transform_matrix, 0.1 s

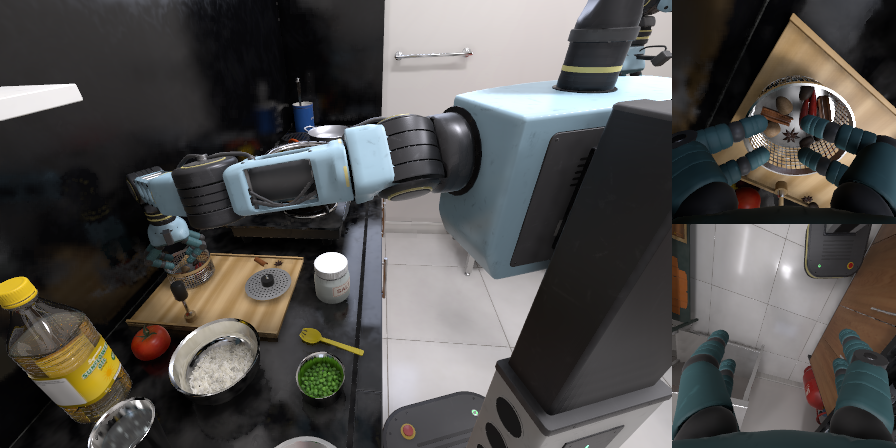R 331 -401 337, 0 0 -100, 0 100 0, 112, tips 19 -66 131, 19 66 131, -19 66 131, -19 -66 131. L 378 677 52, 0 0 -100, 25 -97 0, 28, tips 19 22 109, 19 -22 109, -19 -22 109, -19 22 109. Base. Camera -300 404 535, 83 -16 -54, -22 -97 -5
right matrix: -1.000 0.000 -0.002 0.331 0.000 1.000 0.000 -0.401 0.002 0.000 -1.000 0.337; gripper: 0.112; thumb: 0.019 -0.066 0.131; index: 0.019 0.066 0.131; middle: -0.019 0.066 0.131; ring: -0.019 -0.066 0.131
left matrix: 0.968 0.252 0.004 0.378 0.252 -0.968 -0.003 0.677 0.003 0.003 -1.000 0.052; gripper: 0.028; thumb: 0.019 0.022 0.109; index: 0.019 -0.022 0.109; middle: -0.019 -0.022 0.109; ring: -0.019 0.022 0.109
base: 0.000 0.000 0.000

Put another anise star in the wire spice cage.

right matrix: -1.000 0.000 -0.001 0.332 0.000 1.000 0.001 -0.401 0.001 0.001 -1.000 0.337
left matrix: 0.968 0.252 0.004 0.378 0.252 -0.968 -0.003 0.677 0.003 0.004 -1.000 0.058; thumb: 0.019 0.023 0.109
